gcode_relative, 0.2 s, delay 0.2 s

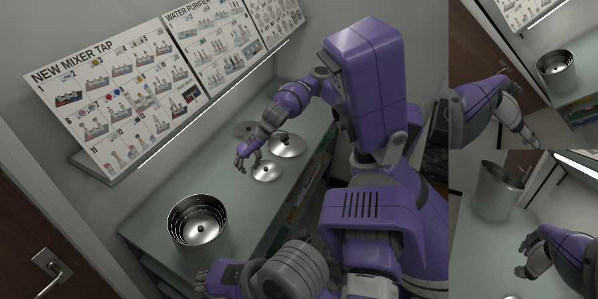R 461 -68 134, 1 1 -100, 77 63 1, 30, tips 15 24 125, 24 69 125, 6 69 125, -10 40 66. L 304 408 302, 0 0 -100, -100 0 0, 96, tips 15 12 123, 21 -106 124, 4 -106 125, -13 -107 122. Base. Camera 180 579 847, 38 -65 -65, -90 -41 -11

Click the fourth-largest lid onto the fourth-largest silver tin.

T1 G91 G1 X-6.5 Y-40.0 Z-24.5 A-0.2 B0.4 C0.6 S30.0
